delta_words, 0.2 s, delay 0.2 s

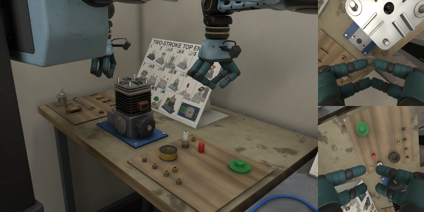R 143 217 723, 0 100 1, -93 0 -38, 14, tips 19 -15 109, 19 15 109, -19 15 109, -19 -15 109. L -179 239 913, 0 100 1, -7 1 -100, 8, tips 19 11 109, 19 -13 109, -19 -6 108, -19 7 108. Base. Camera 412, 0 34 94, 100 0 0

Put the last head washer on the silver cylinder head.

R right 1 tipaway 0 open 1t500500500i500500500m500500500r500500500 L right 25 up 18 near 24 tipaway 0 close 8t500496498i500506497m500502499r500498499 B500500500
